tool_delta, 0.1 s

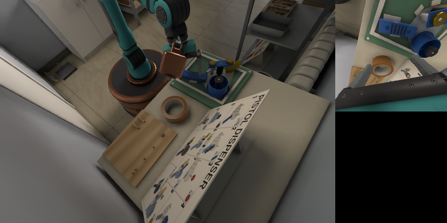R -27 492 421, 5 95 -32, 100 -5 3, 110. Camera 605, -17 87 47, 98 19 0

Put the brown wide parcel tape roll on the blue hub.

R480457510494485481500
